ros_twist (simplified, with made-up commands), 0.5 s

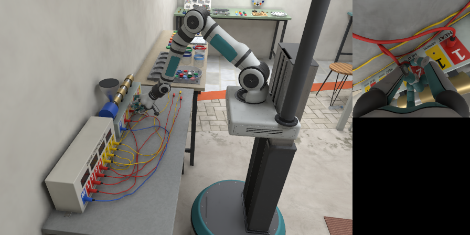R 670 -165 45, 70 -1 -72, 72 -1 70, 38, tips 0 28 100, 8 0 144, 16 21 107, -17 21 107, -11 -5 148. Base. Camera 290 1096 872, 9 -82 -56, -99 -11 0

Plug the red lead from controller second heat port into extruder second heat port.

twist: {linear: {x: -0.021, y: 0.000, z: -0.001}, angular: {x: 0.00, y: 0.00, z: 0.00}}
gripper: {position: 0.038}
thumb: {thumb_x: 0.000, thumb_y: 0.000, thumb_z: 0.000}
index: {index_x: 0.008, index_y: -0.043, index_z: 0.021}
middle: {middle_x: 0.000, middle_y: 0.000, middle_z: 0.000}
ring: {ring_x: 0.000, ring_y: 0.000, ring_z: 0.000}
little: {little_x: 0.000, little_y: 0.000, little_z: 0.000}
cmd_vel: {linear: {x: 0.001, y: 0.000}, angular: {z: 0.001}}
